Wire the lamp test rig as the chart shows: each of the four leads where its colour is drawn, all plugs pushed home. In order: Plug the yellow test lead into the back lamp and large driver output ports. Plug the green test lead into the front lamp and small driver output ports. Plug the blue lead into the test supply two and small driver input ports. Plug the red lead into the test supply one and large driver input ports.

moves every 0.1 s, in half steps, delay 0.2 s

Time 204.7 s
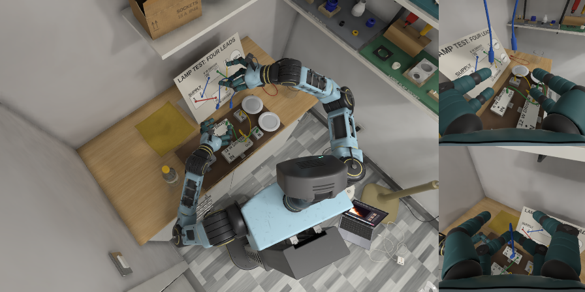C569 R512685386416547528531500595066t519459631i519541631m481506627r481495627e618708374 L506738363539529587591500459059t519538620i519462620m481462620r481538620e471769256

hold
R502498497
hold
hold
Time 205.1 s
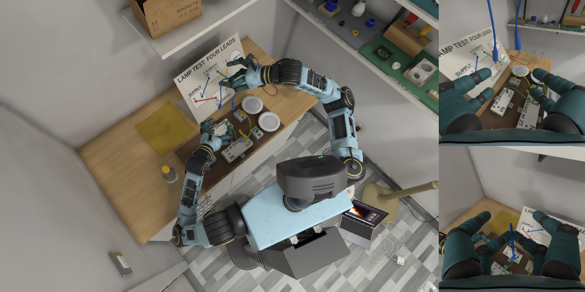C569 R512685386416547528531500595066t519459631i519541631m481506627r481495627e618708374 L505738363539529587591500459059t519538620i519462620m481462620r481538620e471769256

hold
hold
Lt500493507i500505504m500505504r500495504
hold
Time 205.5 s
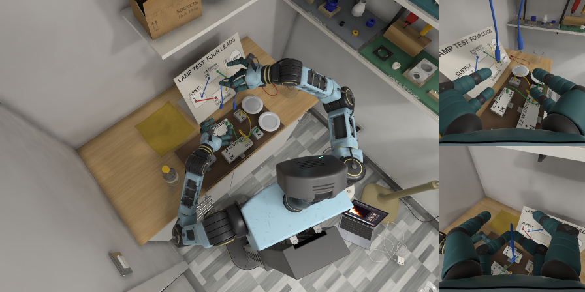C569 R513685386416547528531500595066t519459631i519541631m481506627r481495627e618707374 L505738363539529587591500459059t519538620i519462620m481462620r481538620e471769256

Lt500496507i500505504m500505504r500495504
Lt500505505i500506503m500506503r500494503
Lt500509504i500504503m500506503r500494503
Li500501503m500506503r500494503
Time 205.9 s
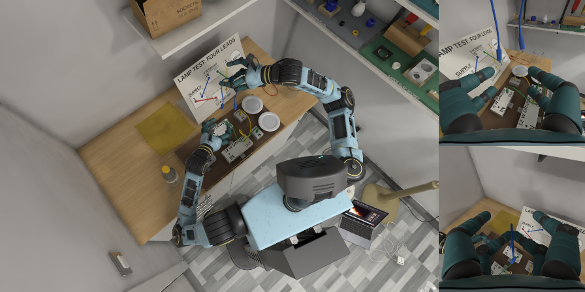C569 R513685386416547528531500595066t519459631i519541631m481506627r481495627e618707374 L505738363539529587591500459049t519532627i519467624m481467624r481533624e471769256

Li500499503m500506503r500494503
Li500497503m500506503r500494503
Li500496503m500505503r500496503
Li500495502m500501502r500499502
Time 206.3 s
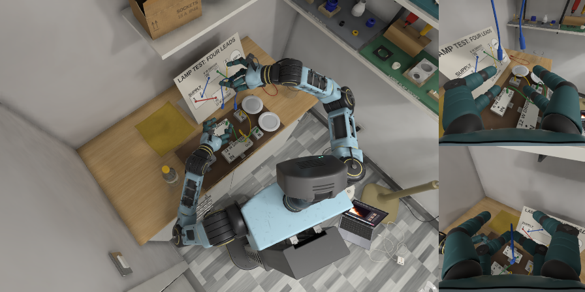C569 R513685386416547528531500595066t519459631i519541631m481506627r481495627e618707374 L505738363539529587591500459056t519541631i519469627m481473627r481526628e471769256

Li500494502m500499502r500501502
Li500494502
Li500495501r500501501
L501498498i500497501
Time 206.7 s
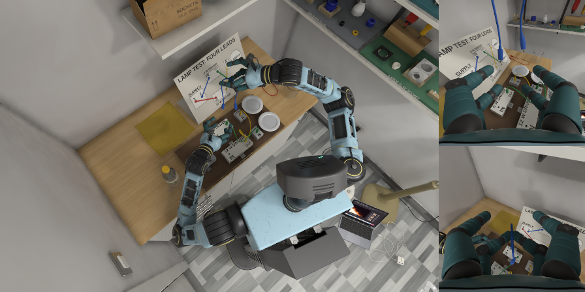C569 R513685386416547528531500595066t519459631i519541631m481506627r481495627e618707374 L505738363539529587591500459062t519541631i519463630m481475630r481525630e471769256

L499494504
L497486513500504500500
L491476531500514500500
L486466547502524501500
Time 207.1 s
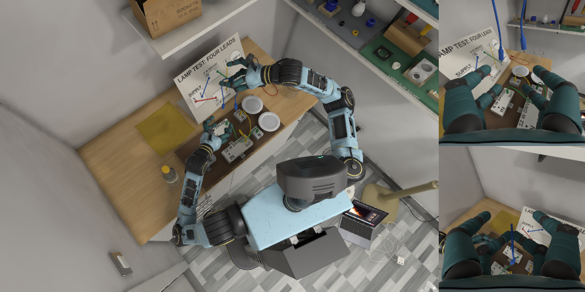C569 R513685386416547528531500595066t519459631i519541631m481506627r481495627e618707374 L505738364540529587591500459066t519541631i519459631m481475631r481525631e471769257

L484462556500536503500
L488462557500544503500
L495468552500550503500
L503474548502552501500
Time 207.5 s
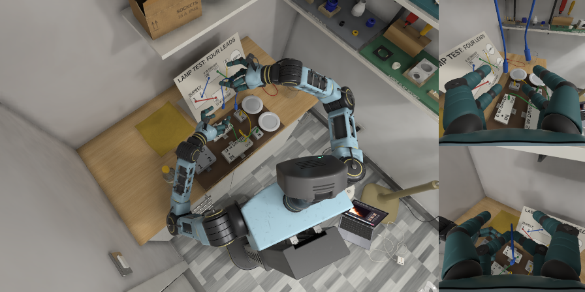C569 R513685386416547528531500595066t519459631i519541631m481506627r481495627e618707374 L504733371550529581585501447066t519541631i519459631m481475631r481525631e465765268

L516482544502548501500
L526490541502540501500
L528498532502524501500
L525502520
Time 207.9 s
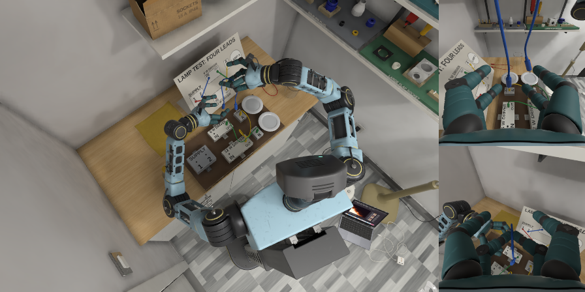C569 R512685386416547528531500595066t519459631i519541631m481506627r481495627e618707374 L505728381575530560562502422066t519541631i519459631m481475631r481525631e462757284

L517504508500502500500
hold
hold
hold
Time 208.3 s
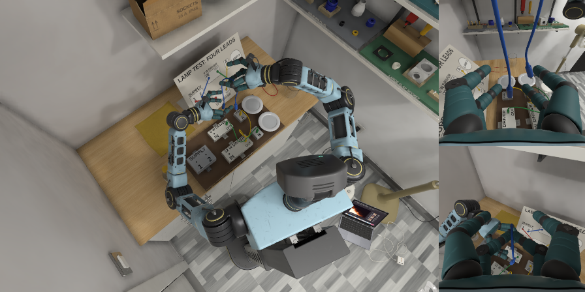C569 R513685386416547528531500595066t519459631i519541631m481506627r481495627e618707374 L508729385579530554556502417066t519541631i519459631m481475631r481525631e465755292

hold
hold
L503502505
L504506511
L504504511
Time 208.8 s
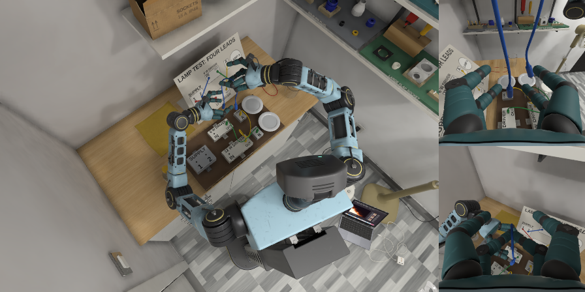C569 R513685386416547528531500595066t519459631i519541631m481506627r481495627e618707374 L509729385579530554556502417066t519541631i519459631m481475631r481525631e465755292

hold
hold
hold
hold
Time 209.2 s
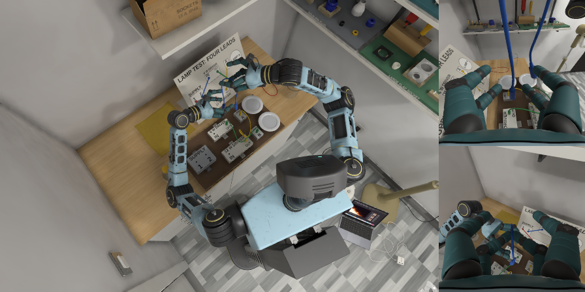C569 R513685386416547528531500595066t519459631i519541631m481506627r481495627e618707374 L509730387579530554556502417066t519541631i519459631m481475631r481525631e465754293

hold
L500500497
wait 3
Lm500507502r500493502
Lm500516495r500484495
Lm500516495r500484495
Lm500516494r500484494
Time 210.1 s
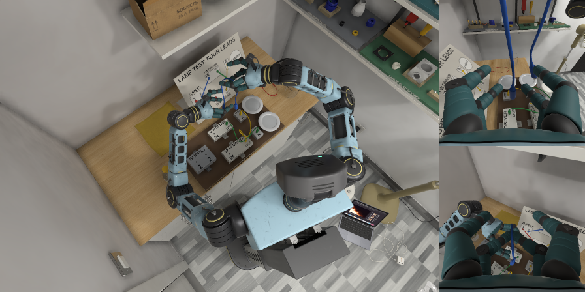C569 R513685386416547528531500595066t519459631i519541631m481506627r481495627e618707374 L509730387579530554556502417066t519541631i519459631m481478632r481523632e465754293

Lm500515493r500485493
Lm500514492r500486492
Lm500514492r500486492
Lr500486492
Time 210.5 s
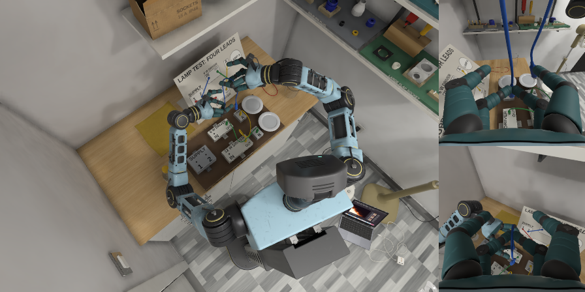C569 R513685386416547528531500595066t519459631i519541631m481506627r481495627e618707374 L509730387579530554556502417066t519541631i519459631m481494626r481506626e465754293

hold
hold
Lm500484505r500516505
hold
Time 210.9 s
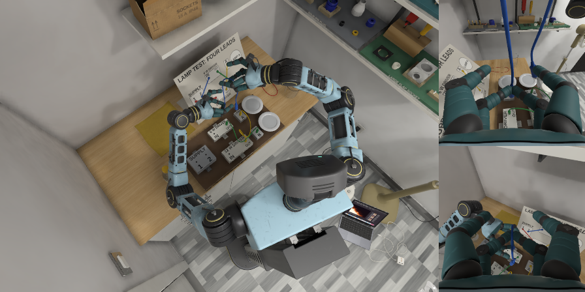C569 R513685386416547528531500595066t519459631i519541631m481506627r481495627e618707374 L509730387579530554556502417066t519541631i519459631m481495625r481505625e465754293

Lm500484505r500516505
Lm500488503r500512503
hold
hold
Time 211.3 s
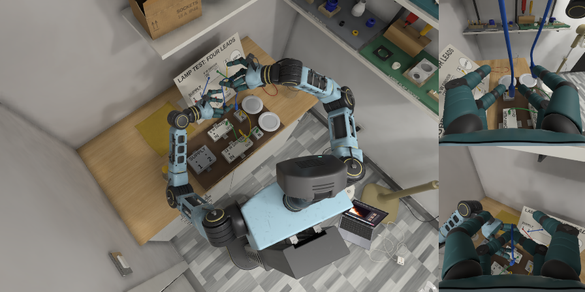C569 R513685386416547528531500595066t519459631i519541631m481506627r481495627e618707374 L509730387579530554556502417066t519541631i519459631m481480630r481520630e465754293

hold
hold
hold
hold
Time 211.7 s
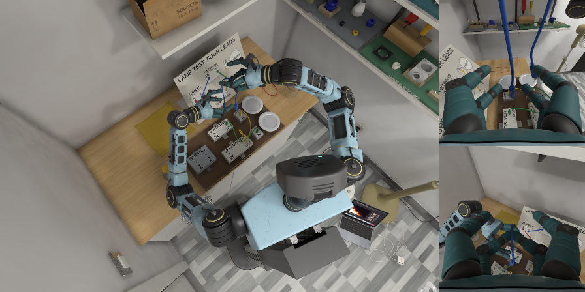C569 R513685386416547528531500595066t519459631i519541631m481506627r481495627e618707374 L509730387579530554556502417066t519541631i519459631m481475631r481525631e465754293

L506500499
L510500503
hold
hold
